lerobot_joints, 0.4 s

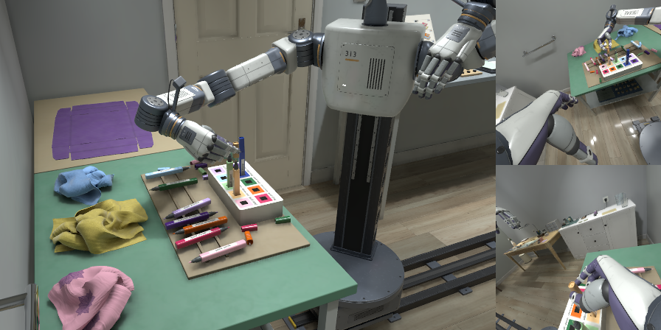R joints 70 35 -51 43 126 -98 -16, 604 -219 992, -65 58 -50, 66 75 0, 3, tips 15 33 124, 16 60 126, 6 44 68, -10 42 61, -21 40 55. L joints -9 125 36 118 132 -61 18, 412 212 1163, -19 -9 -98, -87 47 12, 96, tips 15 12 123, 21 -106 124, 4 -106 125, -13 -107 122, -28 -104 102. Torso joints 637. Base. Camera 1511 245 1456, -81 -38 -45, -42 91 0
{"right_j1.pos": 70.4, "right_j2.pos": 34.5, "right_j3.pos": -50.9, "right_j4.pos": 43.3, "right_j5.pos": 125.9, "right_j6.pos": -97.9, "right_j7.pos": -15.7, "right_grip.pos": 3, "right_thumb_x.pos": 15.0, "right_thumb_y.pos": 33.5, "right_thumb_z.pos": 124.0, "right_index_x.pos": 15.6, "right_index_y.pos": 59.6, "right_index_z.pos": 125.6, "right_middle_x.pos": 6.4, "right_middle_y.pos": 43.6, "right_middle_z.pos": 68.4, "right_ring_x.pos": -9.9, "right_ring_y.pos": 41.5, "right_ring_z.pos": 60.6, "right_little_x.pos": -21.2, "right_little_y.pos": 40.1, "right_little_z.pos": 55.0, "left_j1.pos": -9.1, "left_j2.pos": 125.0, "left_j3.pos": 35.6, "left_j4.pos": 117.6, "left_j5.pos": 132.0, "left_j6.pos": -61.2, "left_j7.pos": 17.9, "left_grip.pos": 100, "left_thumb_x.pos": 15.0, "left_thumb_y.pos": 12.0, "left_thumb_z.pos": 123.1, "left_index_x.pos": 21.1, "left_index_y.pos": -105.6, "left_index_z.pos": 124.2, "left_middle_x.pos": 4.0, "left_middle_y.pos": -106.2, "left_middle_z.pos": 125.3, "left_ring_x.pos": -12.5, "left_ring_y.pos": -106.9, "left_ring_z.pos": 121.5, "left_little_x.pos": -28.1, "left_little_y.pos": -104.4, "left_little_z.pos": 102.2, "t1.pos": 637.4, "forward.pos": 0.0, "left.pos": 0.0, "turn_left.pos": 0.0}

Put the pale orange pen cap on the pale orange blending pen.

{"right_j1.pos": 69.3, "right_j2.pos": 35.2, "right_j3.pos": -50.4, "right_j4.pos": 44.7, "right_j5.pos": 126.0, "right_j6.pos": -96.4, "right_j7.pos": -15.7, "right_grip.pos": 0, "right_thumb_x.pos": 15.9, "right_thumb_y.pos": 38.3, "right_thumb_z.pos": 122.6, "right_index_x.pos": 16.6, "right_index_y.pos": 55.5, "right_index_z.pos": 124.5, "right_middle_x.pos": 6.4, "right_middle_y.pos": 43.6, "right_middle_z.pos": 68.2, "right_ring_x.pos": -10.0, "right_ring_y.pos": 41.7, "right_ring_z.pos": 60.5, "right_little_x.pos": -20.4, "right_little_y.pos": 39.9, "right_little_z.pos": 55.1, "left_j1.pos": -9.1, "left_j2.pos": 125.1, "left_j3.pos": 35.6, "left_j4.pos": 117.6, "left_j5.pos": 132.0, "left_j6.pos": -61.2, "left_j7.pos": 17.9, "left_grip.pos": 100, "left_thumb_x.pos": 15.0, "left_thumb_y.pos": 12.0, "left_thumb_z.pos": 123.1, "left_index_x.pos": 21.1, "left_index_y.pos": -105.6, "left_index_z.pos": 124.2, "left_middle_x.pos": 4.0, "left_middle_y.pos": -106.2, "left_middle_z.pos": 125.3, "left_ring_x.pos": -12.6, "left_ring_y.pos": -106.9, "left_ring_z.pos": 121.5, "left_little_x.pos": -28.2, "left_little_y.pos": -104.4, "left_little_z.pos": 102.2, "t1.pos": 637.4, "forward.pos": 0.0, "left.pos": 0.1, "turn_left.pos": 0.0}
